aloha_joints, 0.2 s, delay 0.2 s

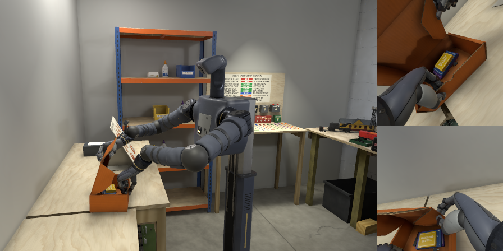R joints 37 57 -47 118 30 -43 105, 575 -161 167, 33 75 -58, 92 -40 1, 3, tips 15 44 119, 23 60 123, 6 65 123, -10 40 59, -21 39 53. L joints 76 31 -97 108 41 -60 63, 512 14 56, 1 0 -100, -87 49 -1, 0, tips 16 -37 123, 24 -51 125, 6 -47 123, -10 -43 56, -22 -42 50. Torso joints 729. Base. Camera 767 1200 607, -42 -89 -20, -91 42 1
[1.327, 0.532, -1.695, 1.891, 0.709, -1.041, 1.094, 0.00, 0.016, -0.037, 0.123, 0.024, -0.051, 0.125, 0.006, -0.047, 0.123, -0.010, -0.043, 0.056, -0.022, -0.042, 0.050, 0.638, 0.991, -0.816, 2.064, 0.530, -0.746, 1.839, 0.03, 0.015, 0.044, 0.119, 0.023, 0.060, 0.123, 0.006, 0.065, 0.123, -0.010, 0.040, 0.059, -0.021, 0.039, 0.053, 0.729, 0.000, 0.000, 0.000]

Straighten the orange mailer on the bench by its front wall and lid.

[1.318, 0.530, -1.702, 1.887, 0.707, -1.032, 1.091, 0.00, 0.020, -0.073, 0.103, 0.018, -0.032, 0.115, 0.004, -0.032, 0.113, -0.010, -0.042, 0.056, -0.021, -0.041, 0.051, 0.659, 0.947, -0.828, 2.038, 0.529, -0.764, 1.828, 0.00, 0.020, 0.067, 0.107, 0.022, 0.048, 0.119, 0.005, 0.046, 0.115, -0.010, 0.041, 0.057, -0.021, 0.041, 0.051, 0.729, 0.000, 0.000, 0.000]
